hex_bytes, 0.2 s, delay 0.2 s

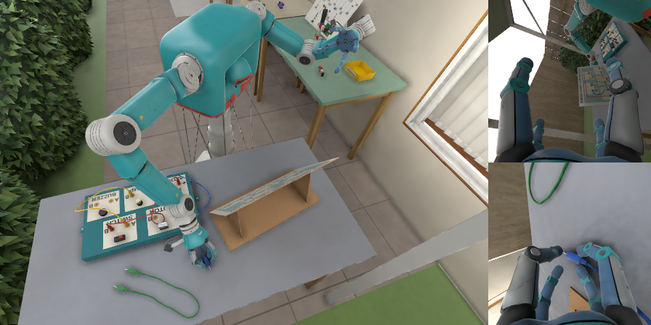R -105 858 225, 36 74 -56, 32 47 82, 33, tips 0 -23 123, 23 0 123, 0 23 123, -23 0 123. L 340 450 842, -67 7 -74, -65 42 63, 126, tips 0 73 123, 73 0 123, 0 -73 123, -73 0 123. Base. Camera 880, 2 80 60, 100 -3 0

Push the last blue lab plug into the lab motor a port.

809801809800800800C578008328007D48008068007D0806834800801800800800800800800000800800800800800800800800800800800800800800800
